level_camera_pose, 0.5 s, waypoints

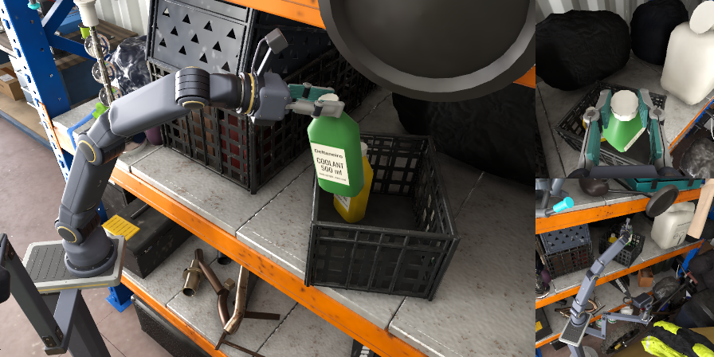R 105 371 630, 94 23 24, 24 0 -97, 34. Camera 1911, 0 65 76, 100 -1 0
R526593408594523524524500403034

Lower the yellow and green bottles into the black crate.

R544616405593534516517500401000
